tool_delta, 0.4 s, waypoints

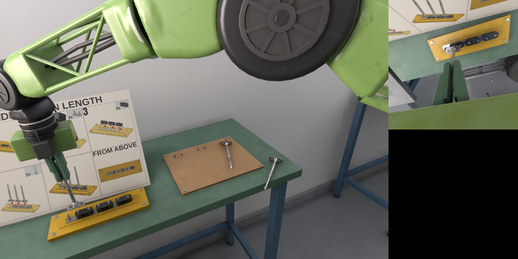R -335 343 430, 1 100 1, 93 -1 36, 5. Base. Camera 1299, -4 47 88, 100 8 0

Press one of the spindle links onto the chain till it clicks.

R499487509501500499495 B500500500
